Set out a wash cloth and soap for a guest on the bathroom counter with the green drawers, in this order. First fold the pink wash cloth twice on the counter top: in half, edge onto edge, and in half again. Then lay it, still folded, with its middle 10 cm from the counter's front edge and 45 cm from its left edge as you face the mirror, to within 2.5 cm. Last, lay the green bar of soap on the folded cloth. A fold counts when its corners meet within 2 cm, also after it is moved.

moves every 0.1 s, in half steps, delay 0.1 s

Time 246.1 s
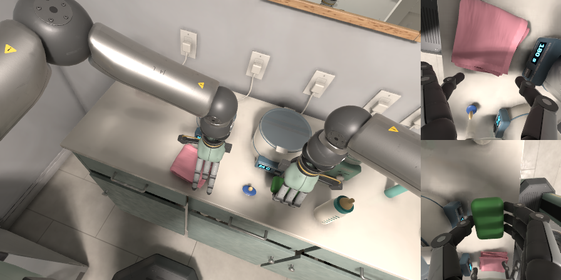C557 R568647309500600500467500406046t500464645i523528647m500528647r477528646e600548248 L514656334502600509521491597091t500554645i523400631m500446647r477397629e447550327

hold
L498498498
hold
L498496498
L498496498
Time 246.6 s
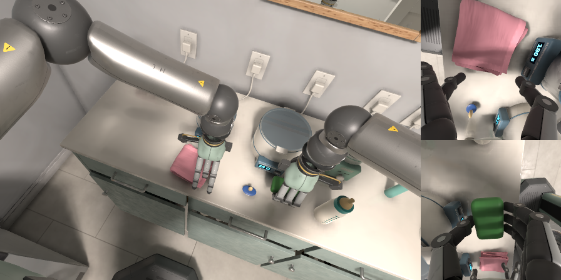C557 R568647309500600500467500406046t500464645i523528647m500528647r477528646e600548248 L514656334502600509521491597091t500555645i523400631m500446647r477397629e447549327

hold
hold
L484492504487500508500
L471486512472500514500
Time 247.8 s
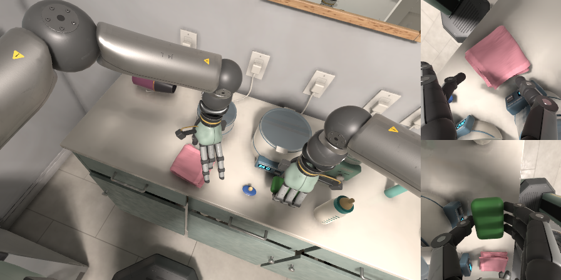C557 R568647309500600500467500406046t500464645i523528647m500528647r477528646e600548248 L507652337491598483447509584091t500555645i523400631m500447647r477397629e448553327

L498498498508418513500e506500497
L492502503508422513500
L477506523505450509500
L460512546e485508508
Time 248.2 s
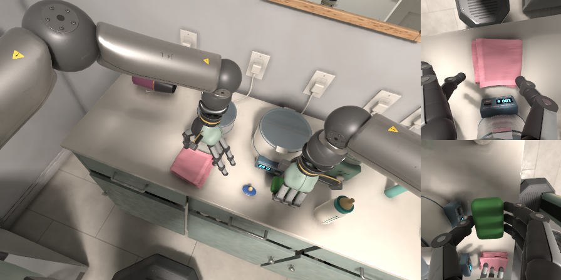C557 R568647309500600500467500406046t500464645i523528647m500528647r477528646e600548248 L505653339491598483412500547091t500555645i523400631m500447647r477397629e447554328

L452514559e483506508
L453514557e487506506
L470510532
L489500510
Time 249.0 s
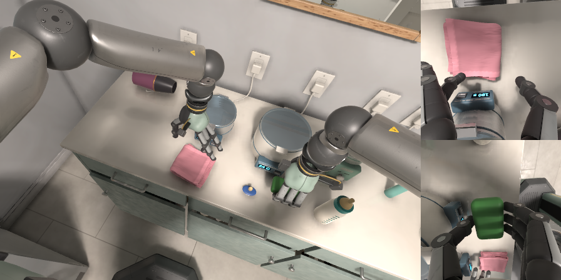C557 R568647309500600500467500406046t500464645i523528647m500528647r477528646e600548248 L497656350491598483411500546091t500555645i523400631m500447647r477398629e443554329

Li500501501
Li500502501m500500501r500502501
Li500502501m500499500r500502501
Li500502501m500498500
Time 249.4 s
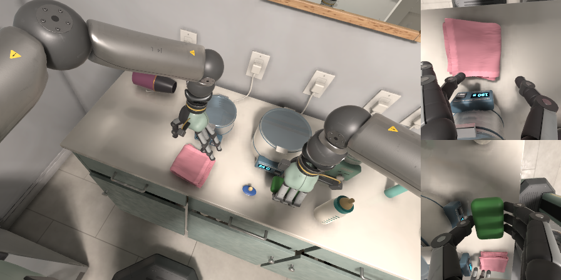C557 R568647309500600500467500406046t500464645i523528647m500528647r477528646e600548248 L497656350491598483411500546091t500554645i523403634m500446648r477400631e443555329

Li500502501r500502501
Lr500502501
Li500502501m500499500r500502501
Li500502501m500499500r500502501
Li500502501r500502501
Lt500499501i500502501m500499500r500502501
Li500502501m500499500r500502501
Lt500501500i500501501m500498500r500501501
Lt500499501i500502501
Lm500498500r500501501
Li500502501m500498500r500502501
Lr500502501
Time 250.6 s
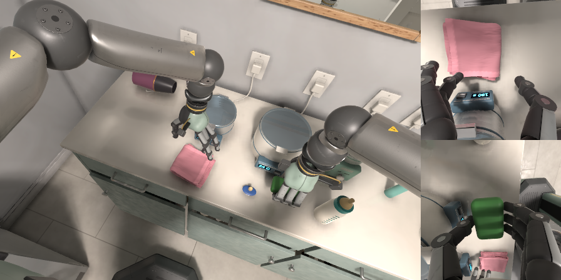C557 R568647309500600500467500406046t500464645i523528647m500528647r477528646e600548248 L497656350491598483411500546095t500553646i523411638m500440648r477408635e443555329

Lm500498500
Lt500499501m500498500
hold
Lm500498500
hold
Lt500499500m500498499
hold
Lm500498499
Lt500504501i500509506m500492499r500509506
L496504503500498500500
L495510505500496500500t500505501i500509505m500493499r500509506
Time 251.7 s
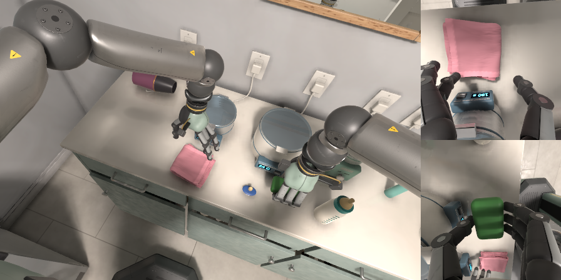C557 R568647309500600500467500406046t500464645i523528647m500528647r477528646e600548248 L497656350491598483411500546102t500553648i523414640m500434647r477411637e443555329

L495512505500494500500t500505500m500493498r500510506
L495510507t500506500m500493498r500510505
Lt500507500r500510505
L496500499t500509499m500495499
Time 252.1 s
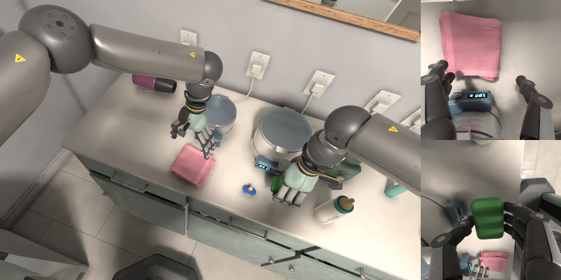C557 R568647309500600500467500406046t500464645i523528647m500528647r477528646e600548248 L496659352491598482410499544116t500559648i523421644m500425645r477423644e444557329

Lt500511498m500496499
L498498498500498498500t500512498m500496499
Lt500511498m500495499
Lt500507498m500496498
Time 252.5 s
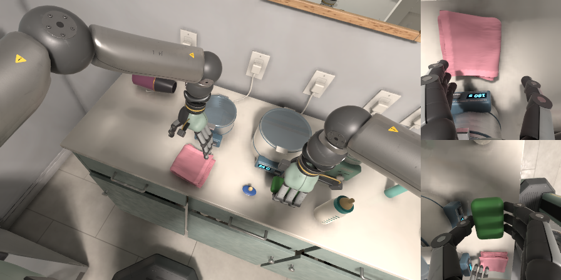C557 R568647309500600500467500406046t500464645i523528647m500528647r477528646e600548248 L496659352492598482410500543126t500571646i523421644m500420644r477428646e443557330

L496502499m500497499
L495510497
L497520496
L497522496
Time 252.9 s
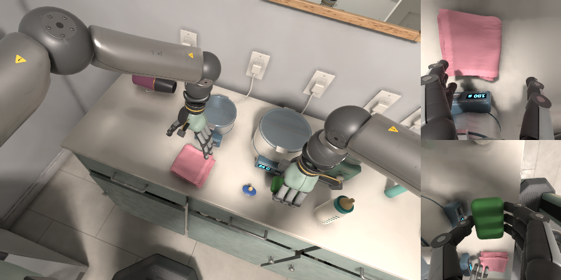C557 R568647309500600500467500406046t500464645i523528647m500528647r477528646e600548248 L496660352492598482410500543126t500575645i523421644m500416642r477428647e443559330

L497518496
L495512493
L494504487
L496500484
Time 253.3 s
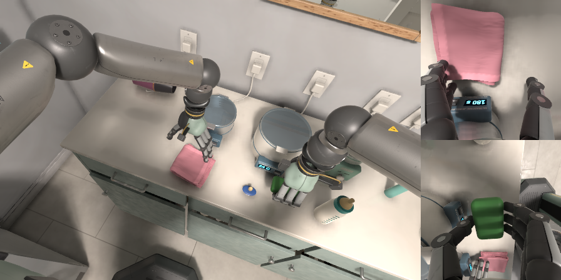C557 R568647309500600500467500406046t500464645i523528647m500528647r477528646e600548248 L496664351492598482410500543126t500575645i523421644m500416642r477428647e443560330

L496498486
L497498490
hold
hold
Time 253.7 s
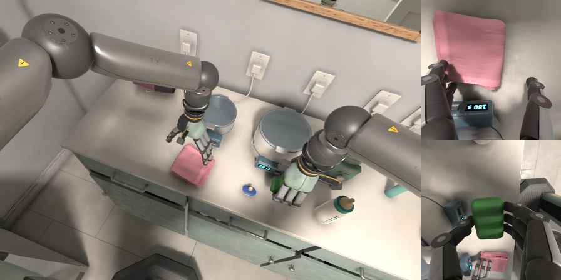C557 R568647309500600500467500406046t500464645i523528647m500528647r477528646e600548248 L496664349492598482410500543126t500576645i523421644m500416642r477428647e442560330

hold
L497498494
L497498492
L497498490
L497498490
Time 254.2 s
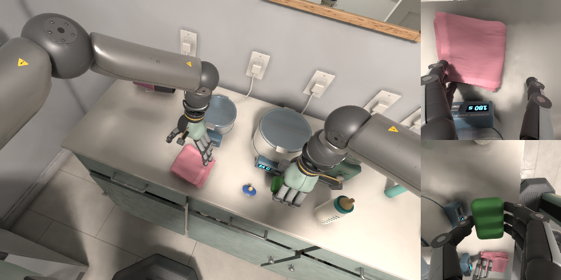C557 R568647309500600500467500406046t500464645i523528647m500528647r477528646e600549248 L496664348492598482410500543126t500576645i523421644m500416642r477428647e441560330

hold
hold
hold
Lr500490496
Lr500486494
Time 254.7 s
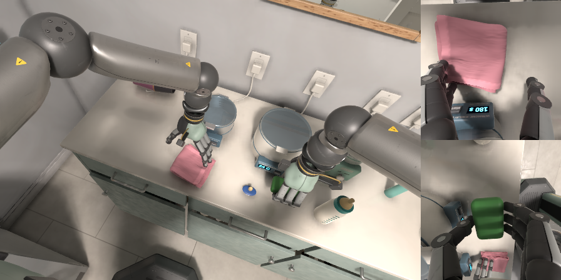C557 R568647309500600500467500406046t500464645i523528647m500528647r477528646e600549248 L496664347492598482410500543126t500576645i523421644m500416642r477426646e441560331

Lr500487494
Lr500490495
Lr500493496
hold
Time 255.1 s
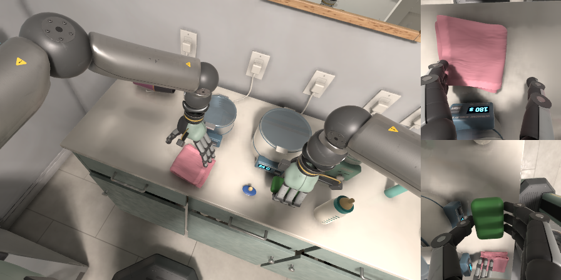C557 R568647309500600500467500406046t500464645i523528647m500528647r477528646e600549248 L496664347492598482410500543126t500576645i523421644m500416642r477412640e441560331

hold
hold
hold
L493498491
L488498484
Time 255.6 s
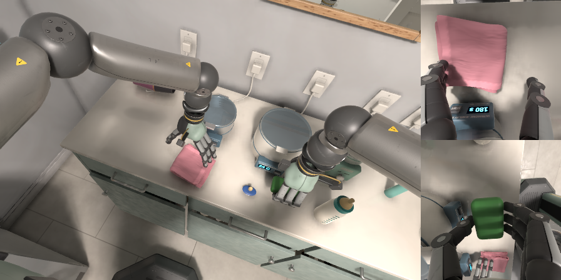C557 R568647309500600500467500406046t500464645i523528647m500528647r477528646e600549248 L496664347492598482410500543126t500576645i523421644m500416642r477410638e441560331

L487498482
L487498482
L487498482
L488498484
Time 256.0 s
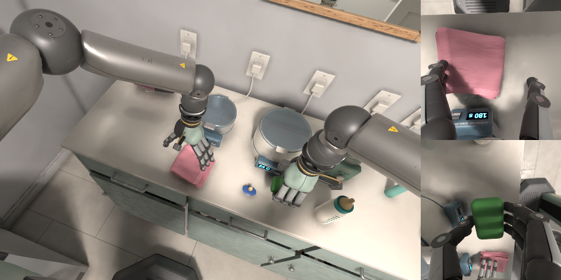C557 R568647309500600500467500406046t500464645i523528647m500528647r477528646e600548248 L493664343492598482410500543126t500576645i523421644m500416642r477410638e437559332

L487498482
L489496481
L490494483
L490490485
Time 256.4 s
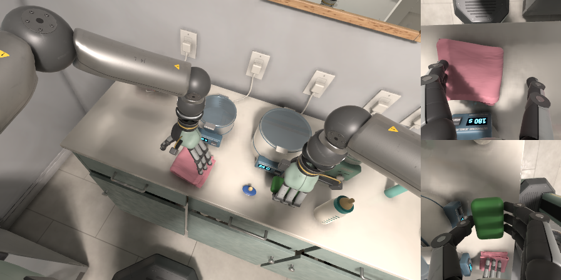C557 R568647309500600500467500406046t500464645i523528647m500528647r477528646e600549248 L492664339492598482410500543126t500576645i523421644m500416642r477410638e435559332

L493480491
L498472500
L507468509
L517470518
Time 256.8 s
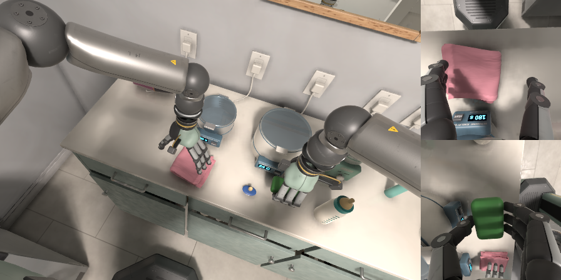C557 R568647309500600500467500406046t500464645i523528647m500528647r477528646e600549248 L492658339492598482410500543126t500576645i523421644m500416642r477410638e433556332

L522472527
L522474529e541486486
L514484516
L503494504
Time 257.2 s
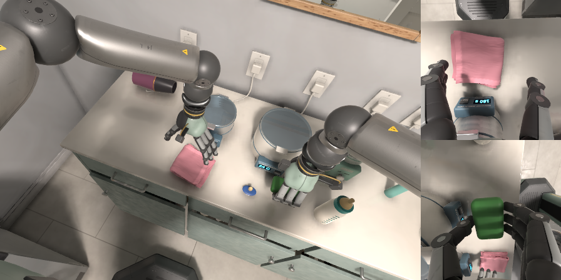C557 R568647309500600500467500406046t500464645i523528647m500528647r477528646e600548248 L497654345492598482410500543126t500576645i523421644m500416642r477410638e439553330

L496500501502500500500
hold
hold
hold
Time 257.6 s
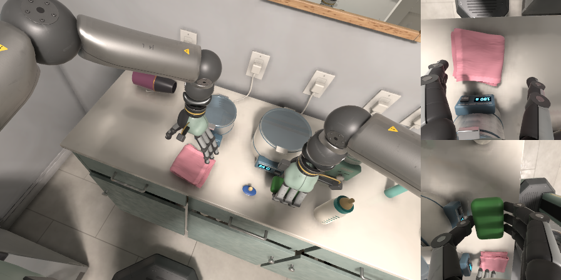C557 R568647309500600500467500406046t500464645i523528647m500528647r477528646e600548248 L497654345492598483410500543126t500576645i523421644m500416642r477410638e439553330

hold
R469496510 L462476505
R439496523 L427452512
R423494529 L409444517
R423494529 L409448513e429444498
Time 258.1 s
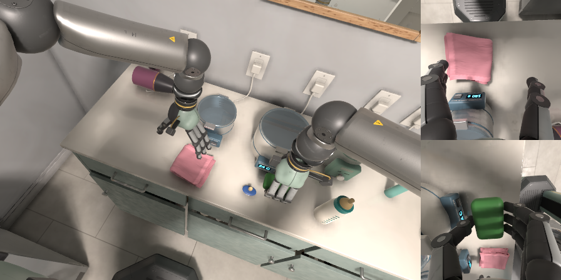C557 R560647312500600500467500406046t500464645i523528647m500528647r477528646e597548253 L487647347492598483410500543126t500576645i523421644m500416642r477410638e431549332

R431496526 L414452508502498500500e430444491
R433498525 L416454504506498499500e418458491
R431496528 L413462498510496497500e406470489
R429496528 L411468496514496496500e403480485
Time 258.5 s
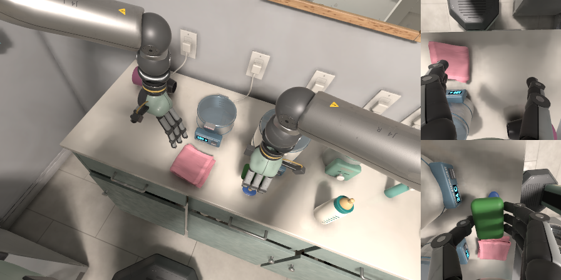C557 R543646320500600500467500406046t500464645i523528647m500528647r477528646e586548267 L466637349494599488409500541126t500576645i523421644m500416642r477410638e407537330

R429496528 L410474492514496496500e398488480
R431496528 L410476488516494496500e395490472
R433496527 L409476486517492494500e394494462
R433496525502500502500 L413476486517494494500
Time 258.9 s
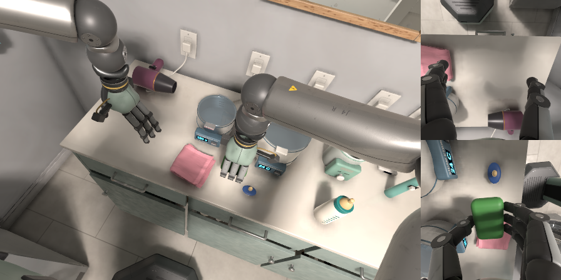C557 R528646326500600499467500406046t500464645i523528647m500528647r477528646e575548277 L446632347499600499407499537126t500576645i523421644m500416642r477410638e382534323

R431496526 L412476488518494496500
R433498525 L420478489516494496500
R435510527e433508540 L450486491
R439522529
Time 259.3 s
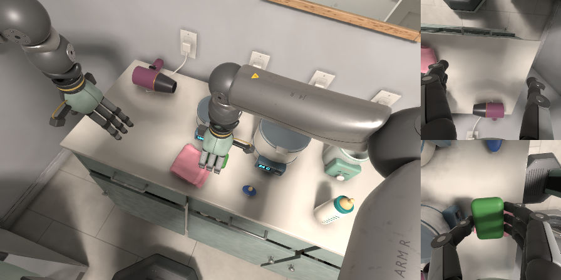C557 R512646332500600500467500406046t500464645i523528647m500528647r477528646e563550285 L430628345503599510406499533126t500576645i523421644m500416642r477410638e363538313

R448534529502500500500 L502498500500500502500
R457546524
R468546517
R479542507 L501498494
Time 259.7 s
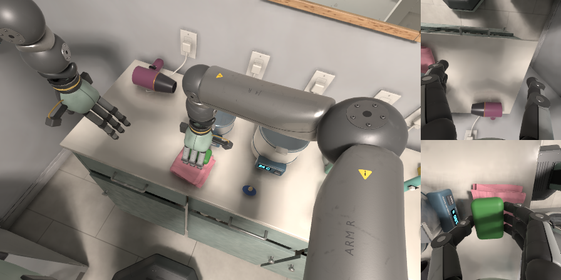C557 R502656338500600500466500406046t500464645i523528647m500528647r477528646e551556291 L430628346502599510406498533126t500576645i523421644m500416642r477410638e363537313

R492538501
R500534498
R502520498
hold
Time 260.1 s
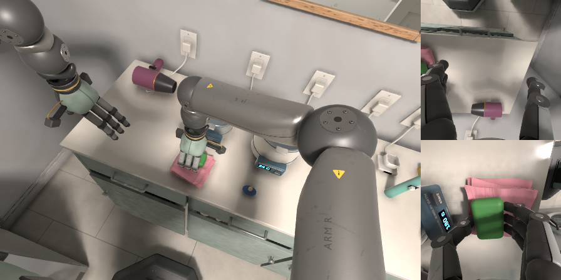C557 R501663339500600500466500406046t500464645i523528647m500528647r477528646e549561292 L430628345502599510406498533126t500576645i523421644m500416642r477410638e363537313

Rt500521495m500489498
hold
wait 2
R503498495
R505498495 L504498497
